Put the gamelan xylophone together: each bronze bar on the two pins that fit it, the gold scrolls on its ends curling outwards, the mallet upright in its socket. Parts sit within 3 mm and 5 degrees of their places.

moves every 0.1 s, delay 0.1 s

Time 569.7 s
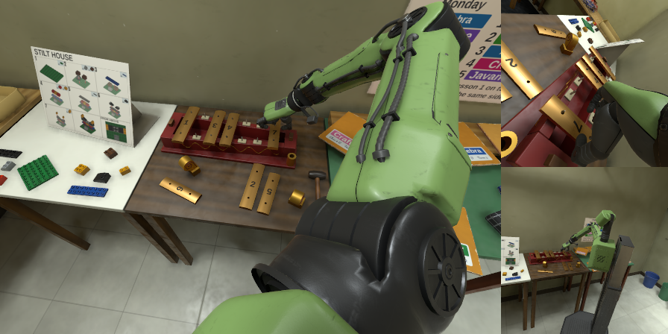C552 R518633399506597525401503512027t516518607i516576608m506543574r490540566e563536340 E454553

R500475498e500478500
R501475498e500478500
R501475498e500478500
R501476498e500478500
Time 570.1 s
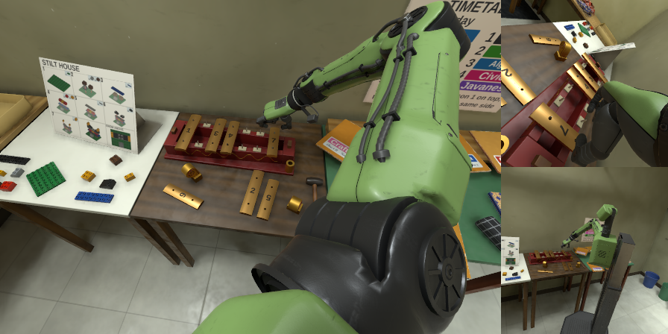C552 R518633399505597524401502512027t516518607i516576608m506543574r490540566e563536340 E454553

R501476498e500478500
R501475498e500478500
R500477498e500478500
R500483498e501480500
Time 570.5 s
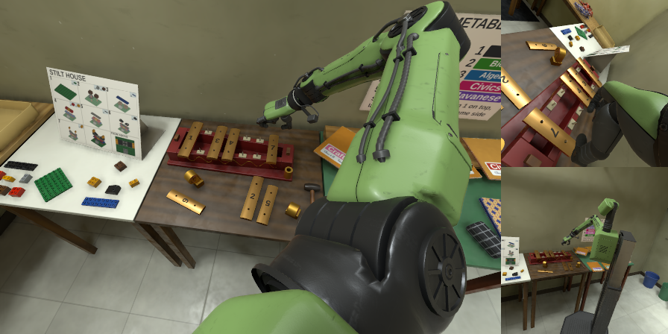C552 R518633399505597524401502512027t516518607i516576608m506543574r490540566e563536340 E454553

R500490498e500488500
hold
hold
hold
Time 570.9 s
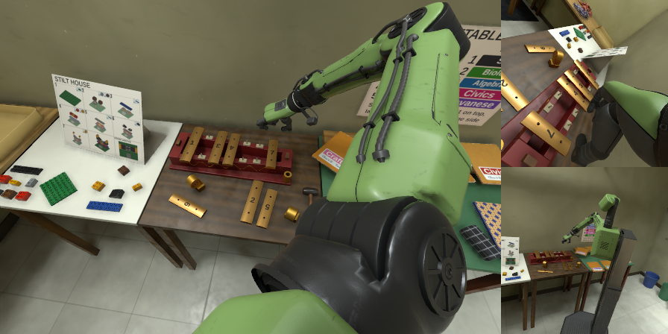C552 R518634399506597525401503512027t516518607i516576608m506543574r490540566e563536340 E454553

hold
R500499500
B502500505
B508500518
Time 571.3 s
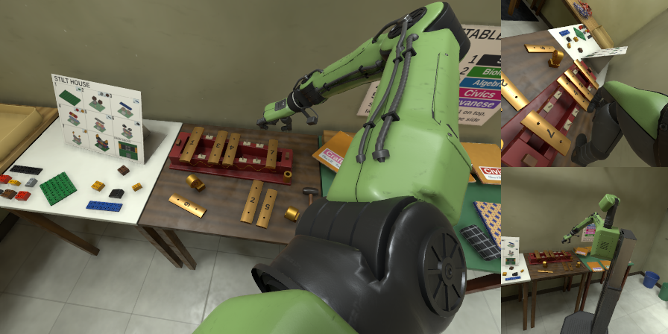C552 R518634399506597525401503512027t516518607i516576608m506543574r490540566e563536340 E454553

R498500500 B515500536
B522501547
R495501502 B525501551
B525501548
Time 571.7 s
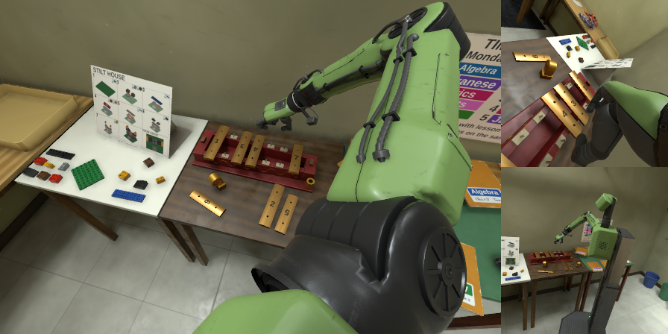C552 R518634399506597525401503512027t516518607i516576608m506543574r490540566e566536338 E454553

B520500540
B513500526
R503499498 B505500510
R504499499
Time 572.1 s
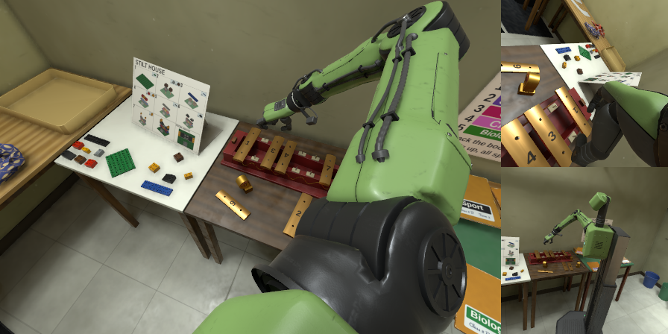C553 R518634399507597525401504513027t516518607i516576608m506543574r490540566e564536340 E454553

R503499499
hold
hold
hold
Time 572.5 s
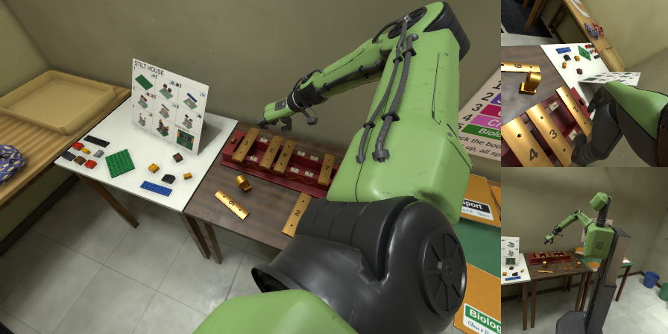C552 R518634399506597525401503512027t516518607i516576608m506543574r490540566e562536340 E454553

hold
hold
hold
R503509492499501501500t499497501i499503500
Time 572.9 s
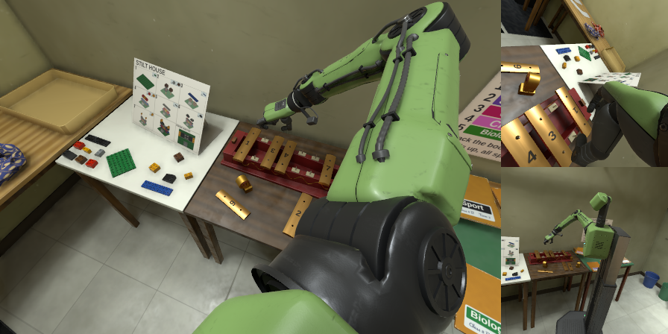C552 R518634399506597525401503512027t516518607i516576608m506543574r490540566e562536340 E454553

R506519482499503502500
R510528474498505502500
R512531468498506502500
R513533465498506502500
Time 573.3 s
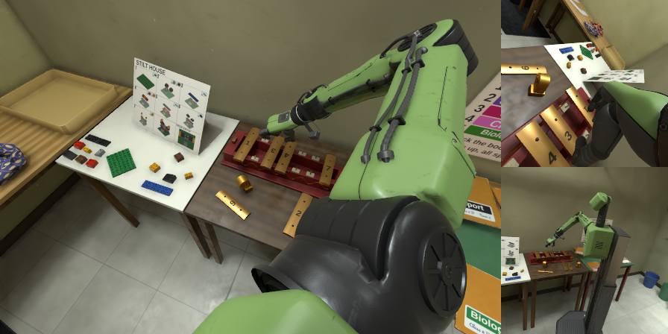C552 R521643390505597523402501518031t516515608i516579608m506543574r490540566e568540338 E454553

R512532464499506502500
R513531463499507502500
R514530463498507501500
R514529463498507501500
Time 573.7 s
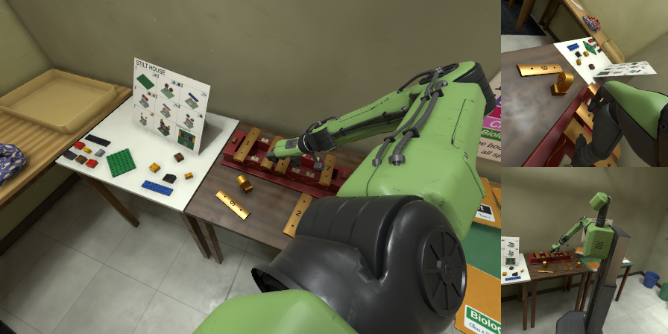C552 R527657375504598520404499527032t515515608i516579608m506543574r490540566e579552329 E454553

R515529463498508501500
R515529462499508501500
R515528461499508500500
R515527462499509499500
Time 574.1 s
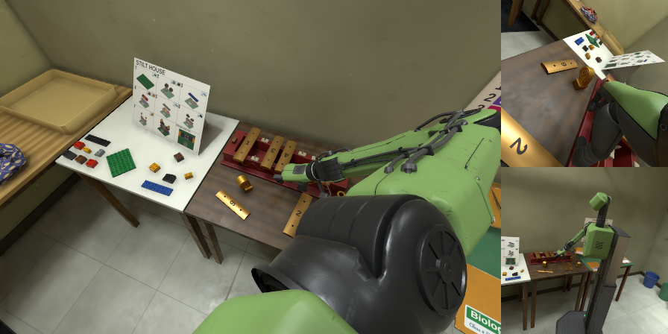C552 R533670359505598518408498538032t515515608i516579608m506543574r490540566e588564317 E454553

R514526465498509499500
R511522470499507500500
R508516478499505499500
R505508488
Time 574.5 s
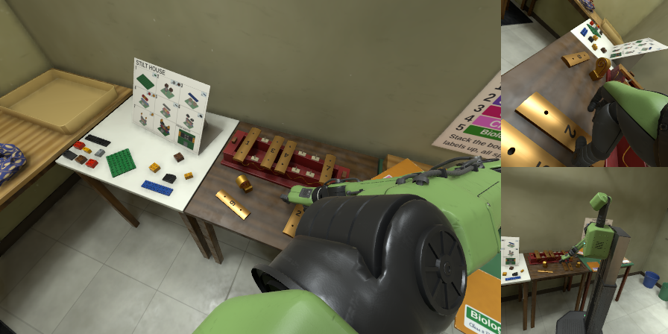C552 R539680345508599515413500549032t515515608i516579608m506543574r490540566e594575301 E454553

hold
hold
hold
R500502500
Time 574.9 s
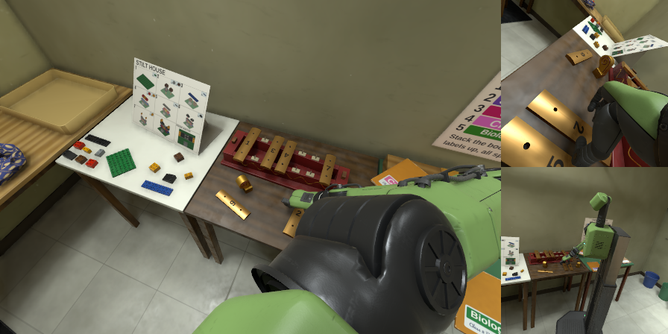C552 R540681343509599515413501550032t515515608i516579608m506543574r490540566e595577297 E454553

R500508500e500508500
R499514500e500515500
R499515500e500516500
R499510500e500510501
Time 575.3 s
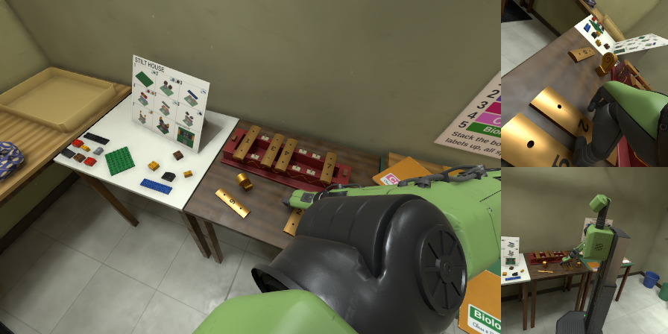C552 R539681343509599515413500550032t515515608i516579608m506543574r490540566e595576297 E454553

hold
R501501500
Rt501500500
hold
Rt501500500
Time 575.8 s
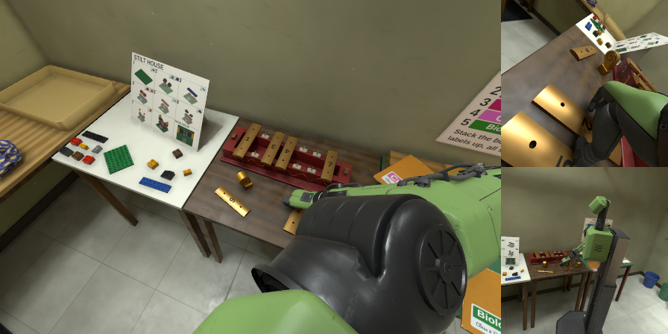C552 R539681343509599514413501550032t515515607i516579608m506543574r490540566e595577298 E454553

R499501501
R496501502501500501500
R494501503502500502500t501501500
R494500504
R495500503502500501500
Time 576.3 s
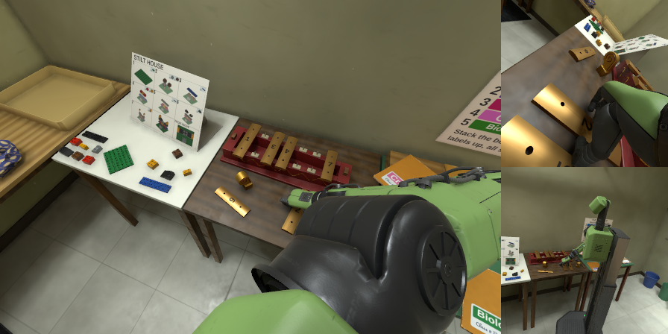C552 R538681344508598516413499550031t516515607i516579608m506543574r490540566e594578297 E454553

R495500503
R494500503502501501500
R494500503
R496500502502500501500
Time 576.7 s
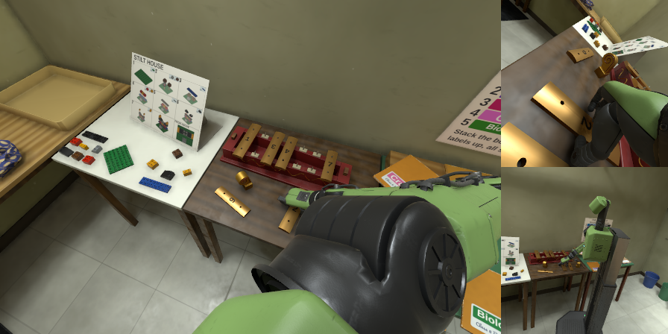C552 R536681345507598518414497550031t516515607i516579608m506543574r490540566e594580296 E454553

R498500501501500500500
R501500499500500500500t499500500
R504500498499500499500
R505500498499500499500
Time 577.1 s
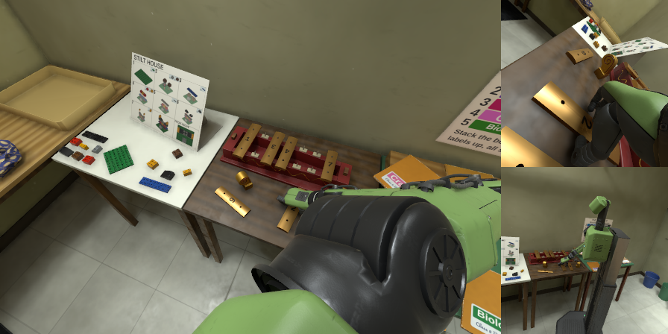C552 R535681345507598519414496550031t516516607i516579608m506543574r490540566e594581295 E454553

R503499498499500500500
R501500499
hold
hold
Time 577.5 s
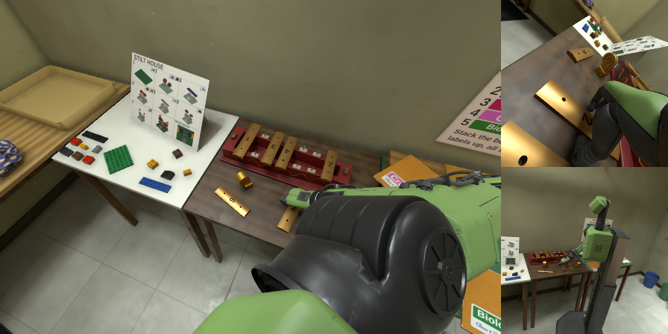C552 R536681345507598518414497550031t516515607i516579608m506543574r490540566e594580296 E454553

R498498499
R496496499499500500500
R497496499
hold
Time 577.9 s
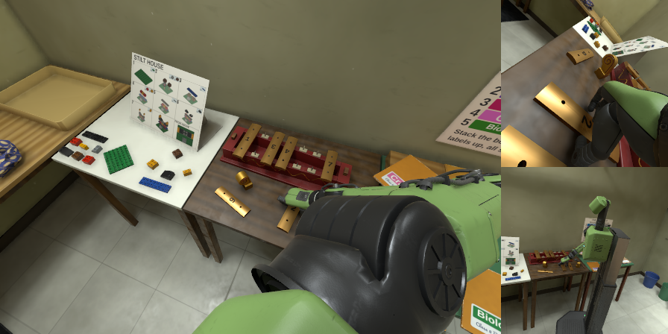C552 R535680344507598517414497550031t516515607i516579608m506543574r490540566e594580297 E454553

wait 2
R500501500
R499506500e500506500
R499509500e500509501
R500507500e500507501
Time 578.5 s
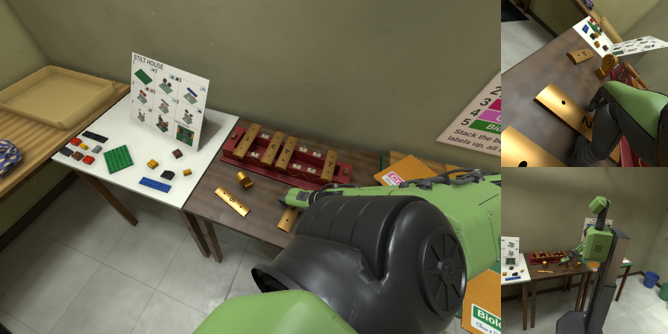C552 R535680344507598517414497550031t516515607i516579608m506543574r490540566e594579297 E454553

Rt501499501e500504499
R501504501500501500500
Ri500500501
Rt502498501
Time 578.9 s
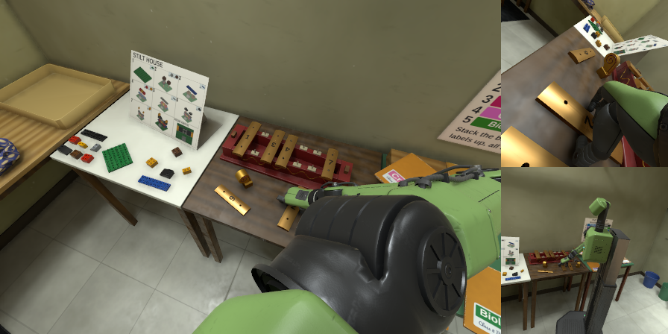C552 R535679345508598516414498550030t515516607i516579608m506543574r490540566e594578298 E454553

Rt502499500i500499500
Rt502504499i501495500
hold
Rt502505499i501495500
Rt501500500i501495500
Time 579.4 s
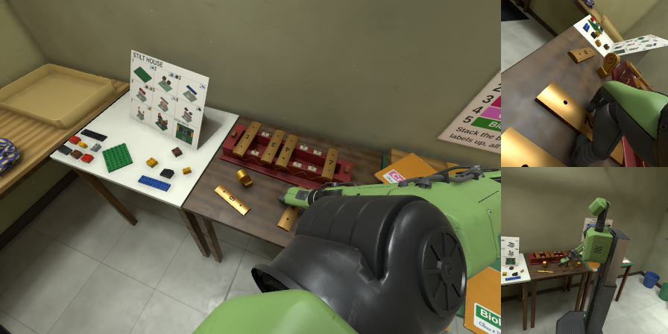C552 R535679345507598516414498551027t515518606i516576607m506543574r490540566e594578298 E454553

hold
Ri500500501
Rt501508499i501493499m500500498r500500498
Rt502517496i502486495m500500497r500500497
Rt502522494i503481492m500500497
Rm500500497r500500497
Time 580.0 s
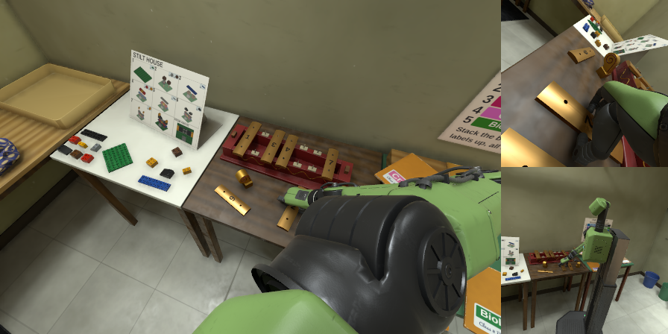C552 R535679345507598517414498551023t516520606i517572607m506544573r490540565e594579298 E454553

Rt503521494i504480492m500500497r500500497
Rt503521493m500500497
Rm500500497r500500497
hold
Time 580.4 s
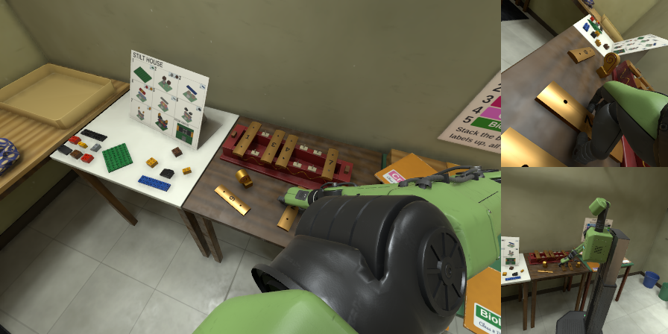C552 R535679345508598516414498551023t516520606i518573607m506544569r490540561e594579298 E454553

Rm500500497r500501497
R501500500
R501494500m500500497r500501498e500493498
R501486500e500485498
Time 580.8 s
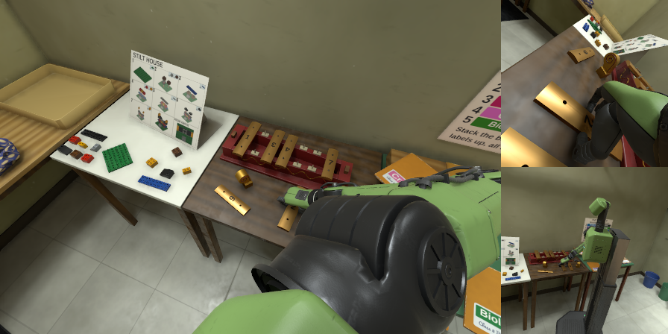C552 R535679345507598517414498551023t516521607i519572607m506544566r490541558e594579298 E454553

R499480499e500481500
R499482499m500501499r500501499e500484501
R498488499
Re500498501
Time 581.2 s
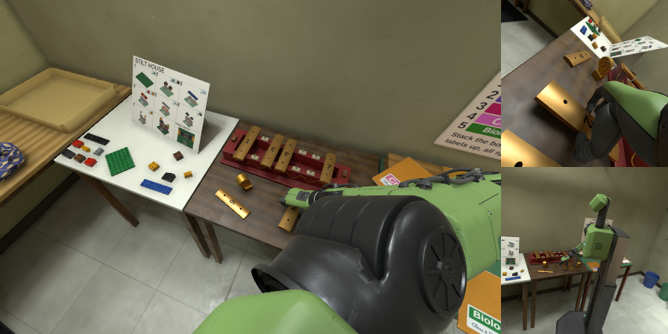C552 R536680344507598517414498551023t517520607i519572608m506544564r490542557e594579297 E454553

hold
hold
hold
R491486504500501497500e499491516
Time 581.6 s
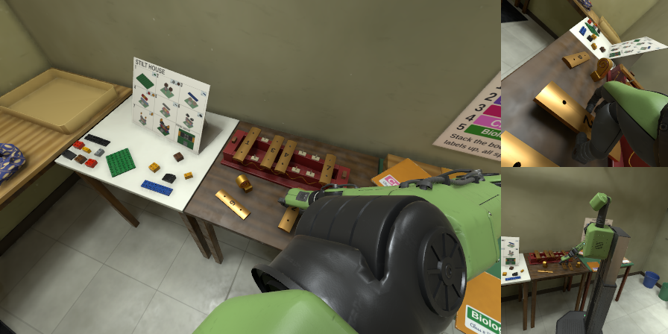C553 R535680344507598517414498551023t517520607i519572608m506545563r490542556e594579296 E454553

R484473509500502493500e496479531
R478462516502502491500e490467546
R477457522503502491500e481459555
R475459529503499495500e473455557
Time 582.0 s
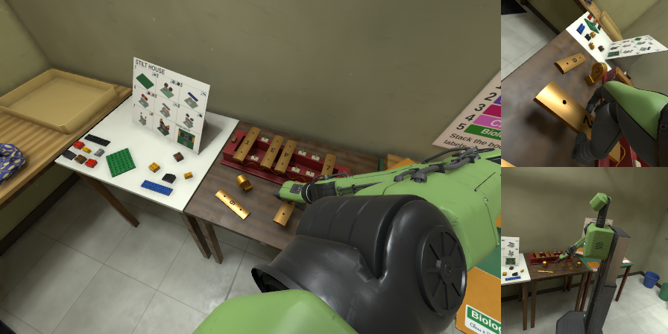C553 R530671348516597517415504553023t517520608i519572608m506545563r490542556e592571307 E454553

R475466536502496499500e468458551
R476473543500493503500e466463543
R479475546498490505500e468468533
R481474547497490506500e470472526
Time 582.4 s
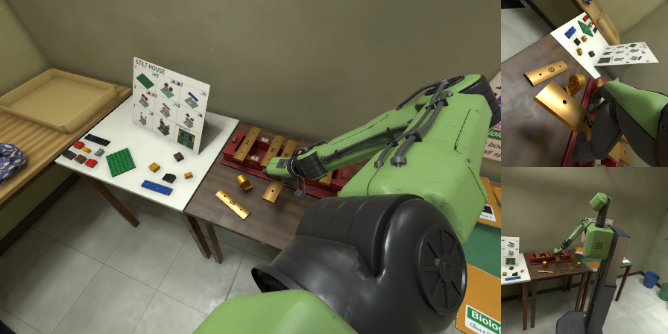C553 R521657363517596521413505549023t517520608i519572608m506545563r490542556e580553328 E454553

R484472544496490505500e473476520
R488473535497492504500e478481515
R492477526498494503500e485487509
R496486513e492494505
